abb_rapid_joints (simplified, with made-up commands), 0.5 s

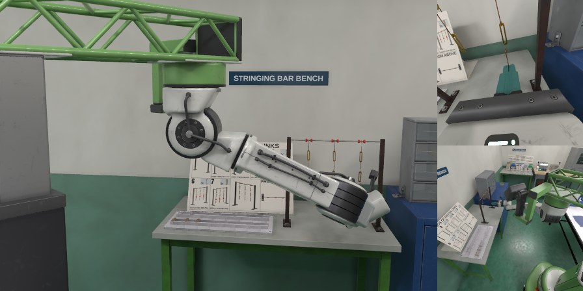R joints 51 66 -105 74 37 14 -149, 1065 -31 942, 79 59 -14, 60 -80 0, 0. Torso joints 427. Base. Camera -325 -743 1337, 69 71 -14, 71 -70 0
MoveAbsJ [51.4,65.8,-105.0,73.5,36.8,14.1,-149.1], v10, fine, tool0;
g_MoveTo 0.5;
Set_torso [426.8];
Set_base [0.0,0.0,0.0];

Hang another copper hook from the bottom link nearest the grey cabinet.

MoveAbsJ [49.5,67.1,-103.9,72.8,37.0,13.2,-147.8], v50, fine, tool0;
